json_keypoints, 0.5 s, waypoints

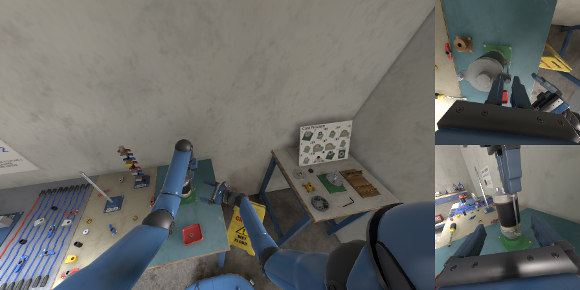R 558 -13 158, 49 87 -9, 87 -50 0, 94. L 616 43 221, 0 0 -100, -9 -100 0, 21. Base. Camera 110 -15 939, 70 -13 -70, -18 -98 0
{"right": {"points": [498.4, -116.4, 168.2, 508.2, 15.7, 157.8, 607.2, -40.8, 158.0]}, "left": {"points": [615.8, 42.7, 340.7, 613.6, 22.9, 220.6, 617.4, 63.5, 220.8]}, "base": [0.0, 0.0, 0.000]}

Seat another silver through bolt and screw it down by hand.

{"right": {"points": [498.5, -116.3, 168.1, 508.3, 15.8, 157.7, 607.3, -40.8, 157.9]}, "left": {"points": [616.3, 43.1, 339.9, 632.9, 31.4, 219.9, 599.5, 55.0, 220.0]}, "base": [0.0, -0.1, 0.000]}
